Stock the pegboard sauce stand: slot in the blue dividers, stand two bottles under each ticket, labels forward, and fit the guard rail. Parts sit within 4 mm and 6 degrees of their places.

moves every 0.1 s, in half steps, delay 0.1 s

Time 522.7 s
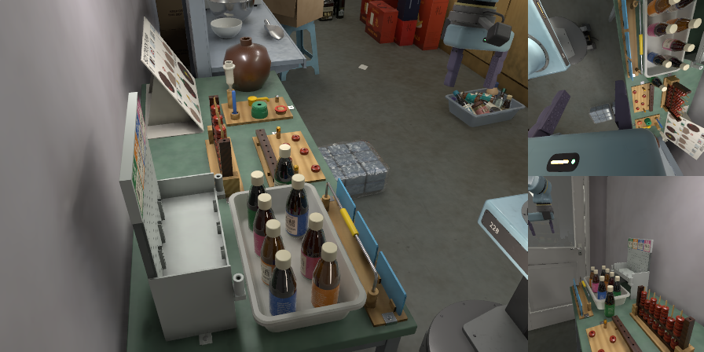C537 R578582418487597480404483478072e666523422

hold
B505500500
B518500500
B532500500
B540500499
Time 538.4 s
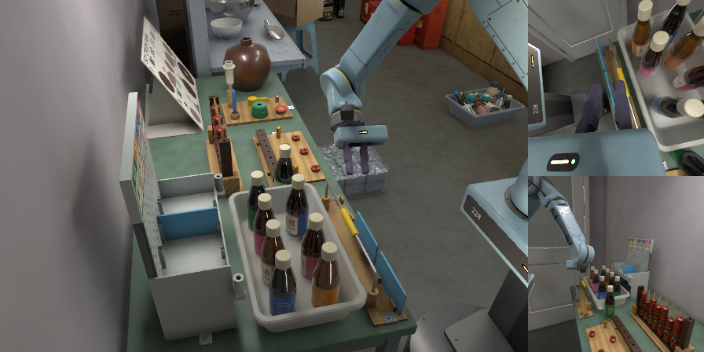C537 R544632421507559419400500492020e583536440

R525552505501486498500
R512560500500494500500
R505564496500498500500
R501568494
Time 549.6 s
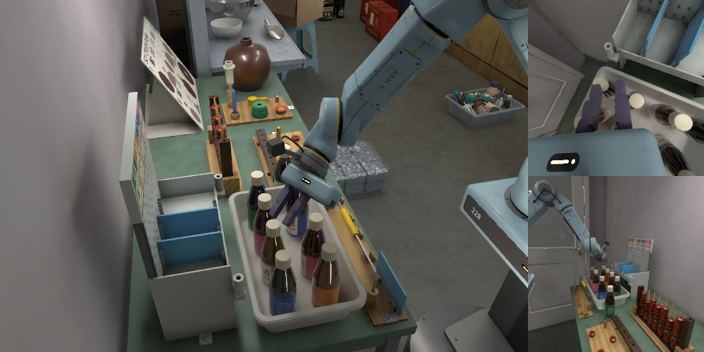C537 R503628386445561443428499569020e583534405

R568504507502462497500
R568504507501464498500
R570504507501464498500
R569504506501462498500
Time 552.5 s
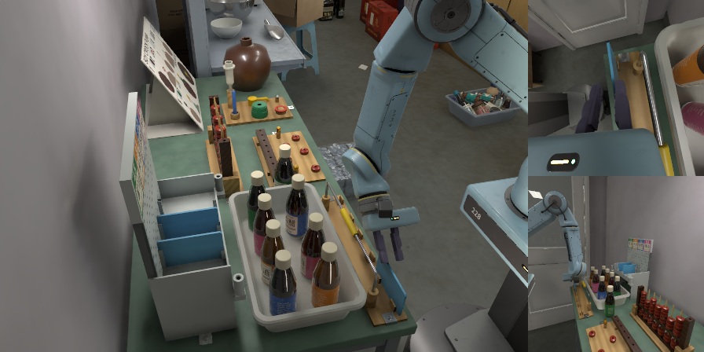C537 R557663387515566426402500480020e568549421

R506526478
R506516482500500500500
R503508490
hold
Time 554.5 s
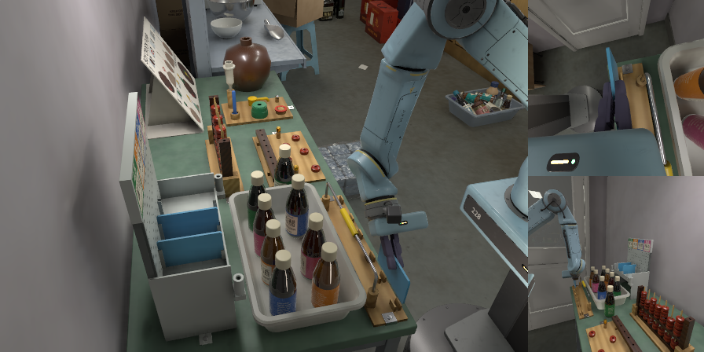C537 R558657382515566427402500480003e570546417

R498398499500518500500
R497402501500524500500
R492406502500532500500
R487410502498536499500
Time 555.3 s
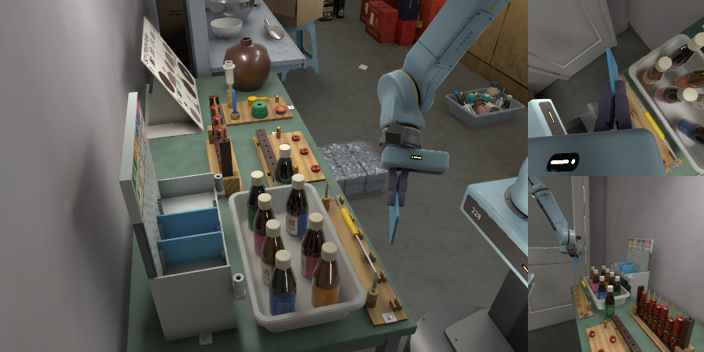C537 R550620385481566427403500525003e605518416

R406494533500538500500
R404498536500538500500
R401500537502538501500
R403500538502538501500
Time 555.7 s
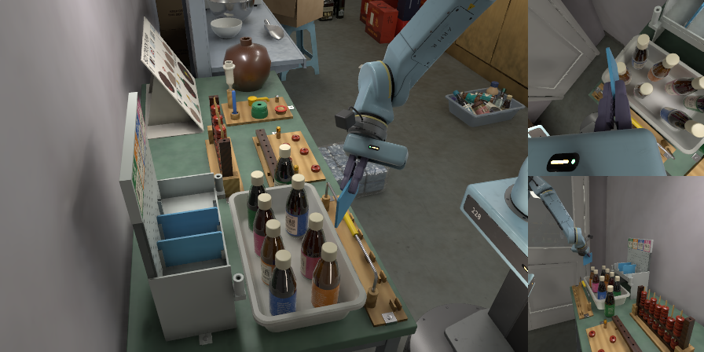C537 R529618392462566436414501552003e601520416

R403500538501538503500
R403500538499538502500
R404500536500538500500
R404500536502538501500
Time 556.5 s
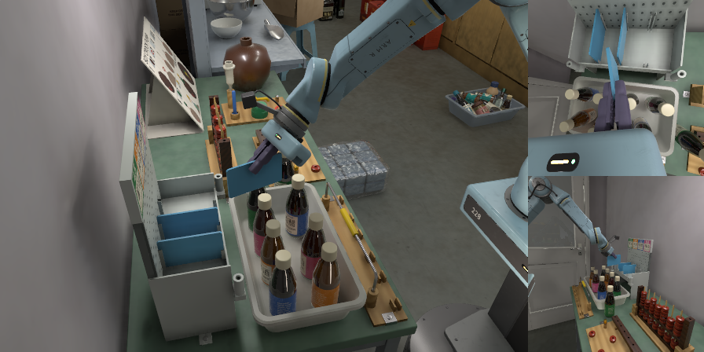C537 R490617408434566465454500589003e585531410

R405504527502530501500
R406504521502526501500
R415508510500518500500
R430512500499510502500
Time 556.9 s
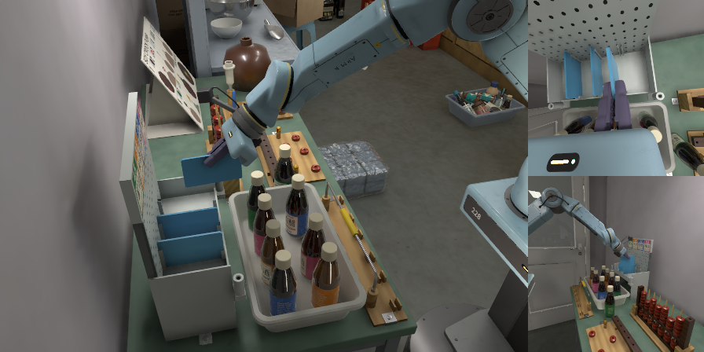C537 R467618414426566484478500598003e575542406

R451514497
R470514496
R486512496
R494508499
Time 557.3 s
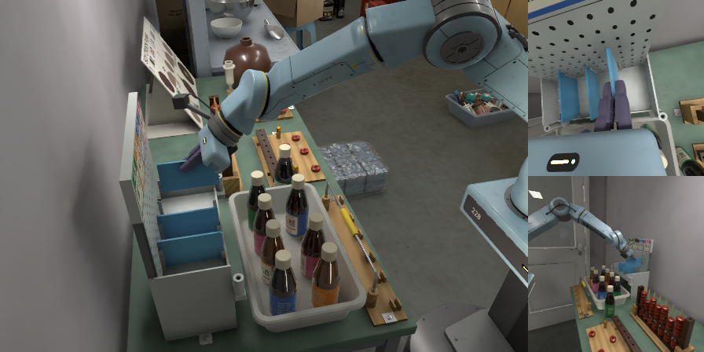C537 R457621414425565486481500598003e567551404

hold
hold
hold
R498502499
R496506500
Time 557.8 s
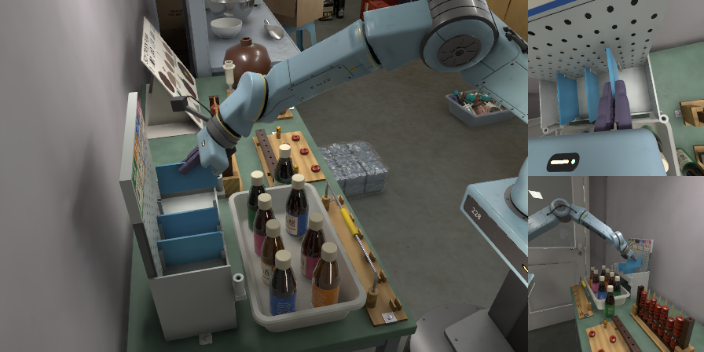C537 R457621413425565485480500598003e567552404

R492512498
R490514497
R492518498503500499500
R496520500
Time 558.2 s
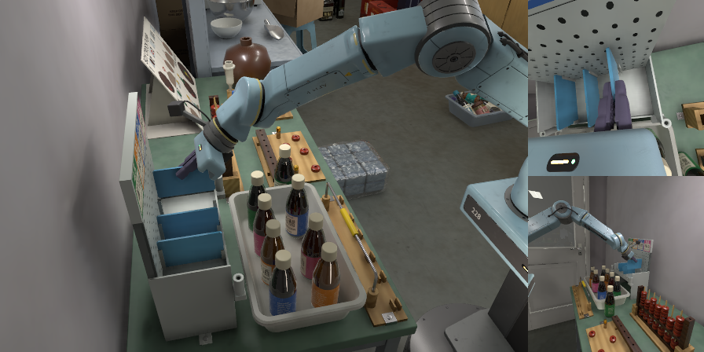C537 R455624413426565486480499598003e565554403

R497524501500500500500
R499530502
R500536500
R501540498
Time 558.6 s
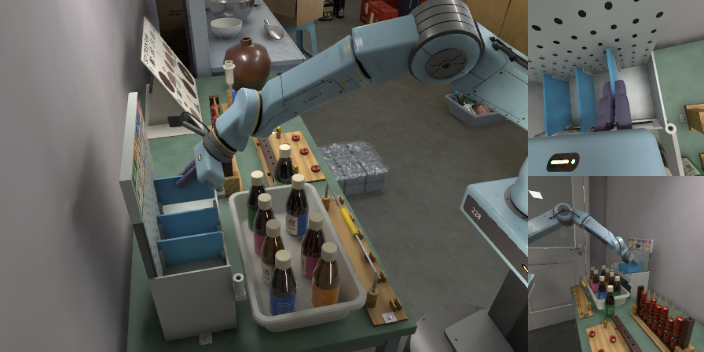C537 R454630413426565486480499598003e563557404

R500536500
R500530500
R500520500
R500510500
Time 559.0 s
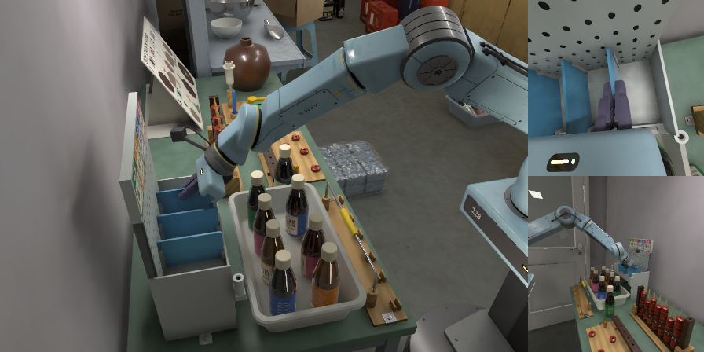C537 R454637413426566486481499598003e561561405

hold
hold
R500502500500500500536
hold
hold
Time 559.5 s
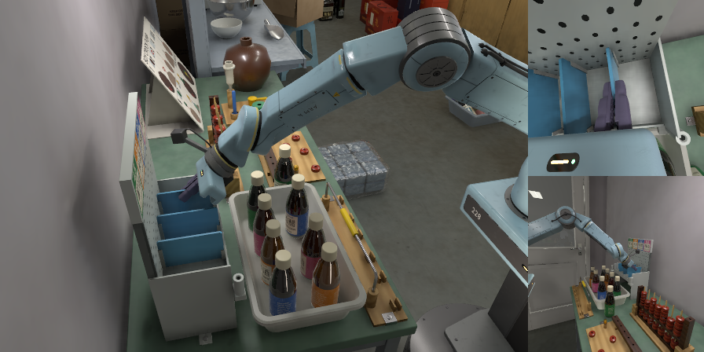C537 R455638413426565486481499598003e561561406

hold
hold
hold
hold
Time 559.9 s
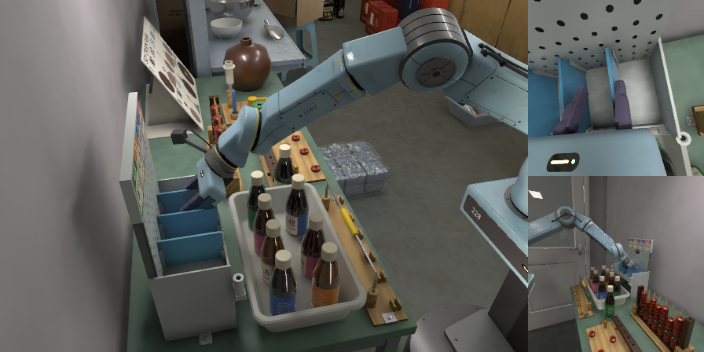C537 R455638413426566486481499598042e561561406

R502498501
R505492503
R513482505
R524474507
R539468509500502500500
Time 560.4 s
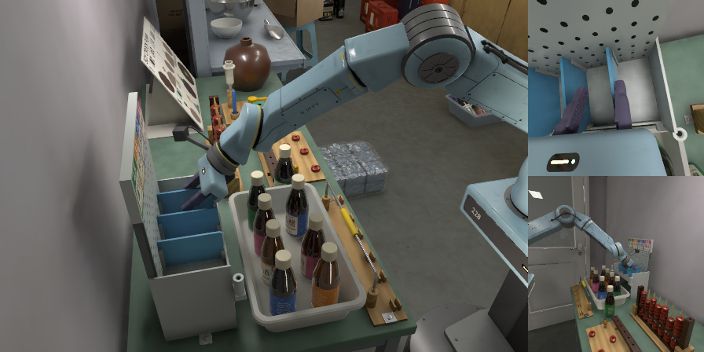C537 R455637413426566486480499598042e562559406

R554464511499504502500
R573468510500508504500e547440479
R584478510500512504500e551446456
R592490506499514506500
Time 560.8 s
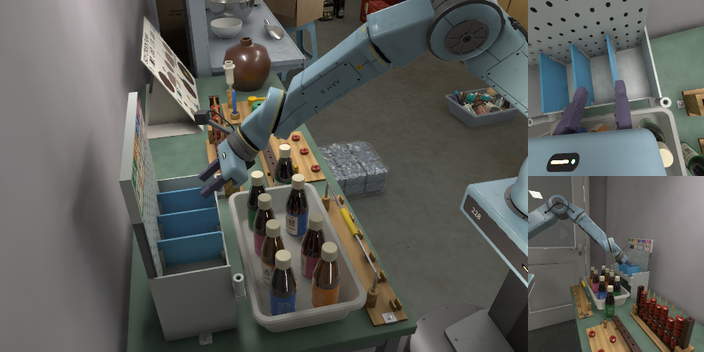C537 R468629416424564488484499599042e570547404

R600500508499516509500
R603506507499518509500
R598510507499520509500
R579516507500516507500
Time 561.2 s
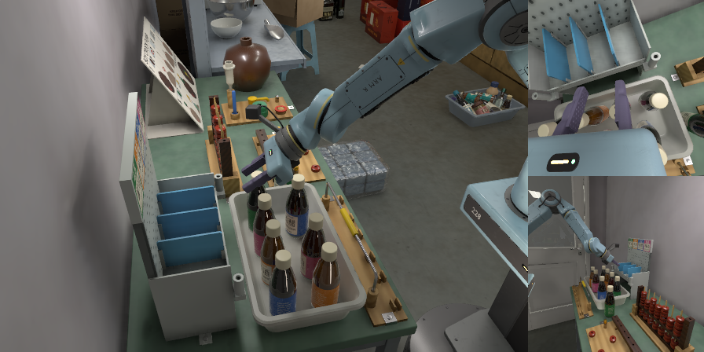C537 R489628417420560496495500600042e581540391

R561524506501512505500
R538528506500510504500
R520530502
R504524500
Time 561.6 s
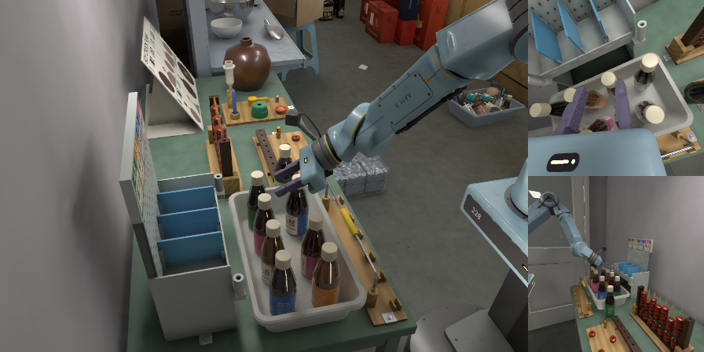C537 R503632419417556504505500600042e585541381

R497516501
R497508501
hold
hold
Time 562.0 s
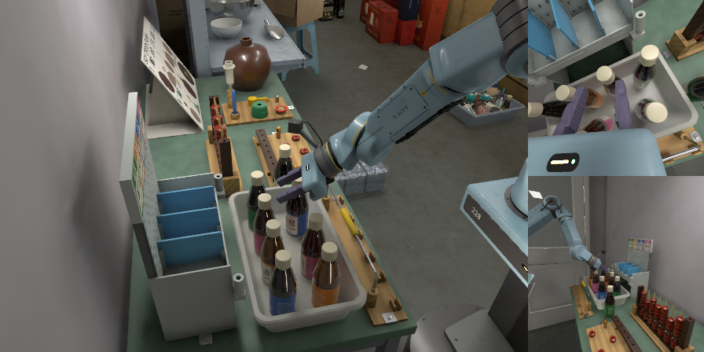C537 R504636419417556505506500600042e582544379

hold
R494506499
R488512497
R479520497502500501500
R472524497502498501500
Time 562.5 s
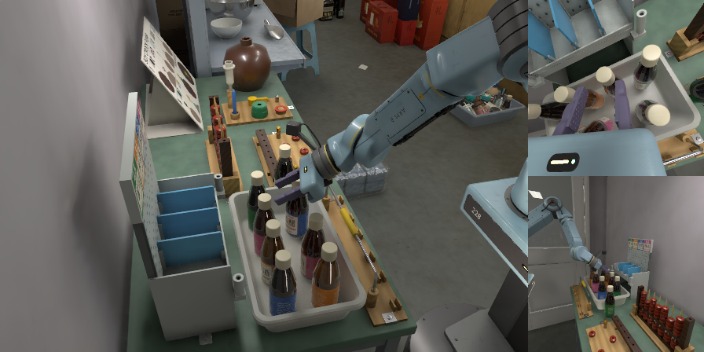C537 R502638418417556505506500600042e581546378

R469526498
R475520499
R482514499
R489508498
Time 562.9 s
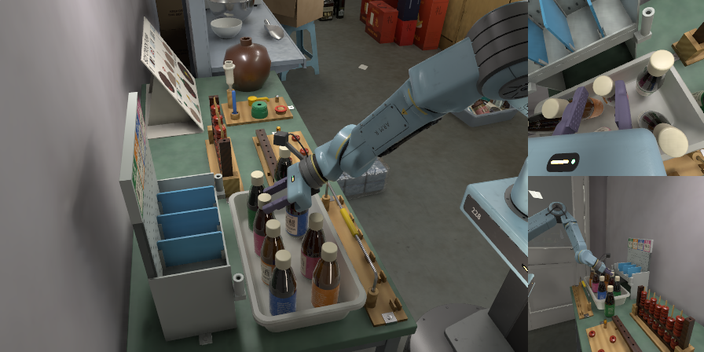C537 R496643418417555504505499600042e576552378

hold
hold
R500498500
hold
R500500500500500500477
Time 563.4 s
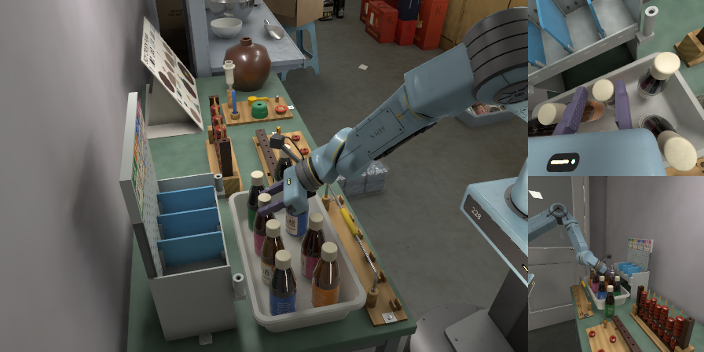C537 R495644418417555504505499600042e575553378

R500500500
hold
hold
hold
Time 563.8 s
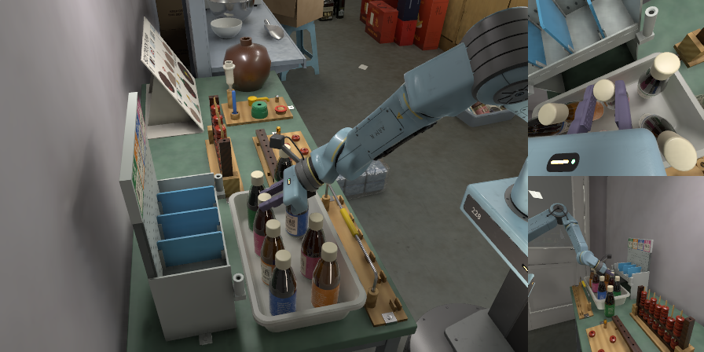C537 R495644418417555504505499600027e575553378

hold
R500498500
R500492500
R500480500
R500458500499496502500
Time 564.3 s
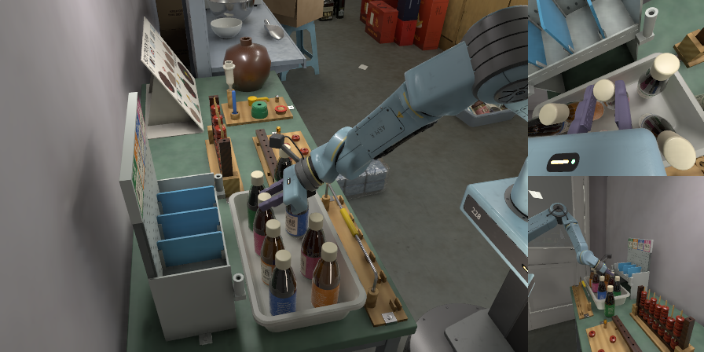C537 R495643418417556504505499600027e576553378

R501440498500494500500
R503418499500492500500
R501404498499488502500
R500398500499486502500
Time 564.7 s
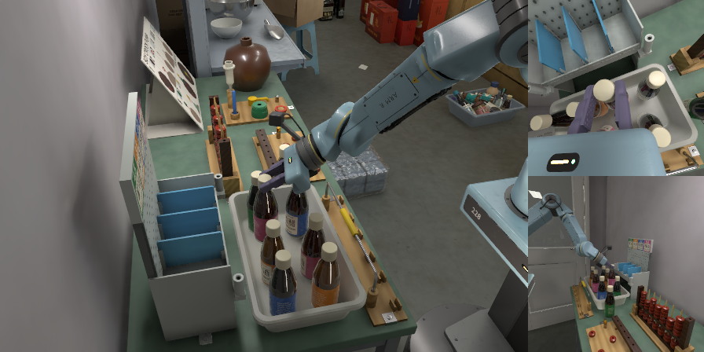C537 R495628417417556500499499600027e582542383

R498398499499484502500
R495402497499482502500
R487410502500484500500
R469422505500484500500
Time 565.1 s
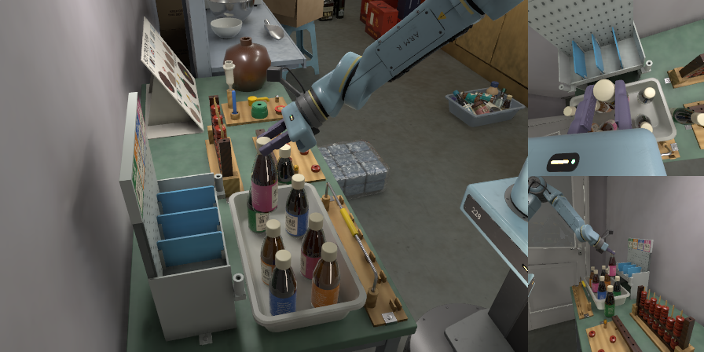C537 R494607417417555490487499599027e594527397

R450438510499484502500
R430456517499484502500
R417468518500482500500
R408476518502484501500
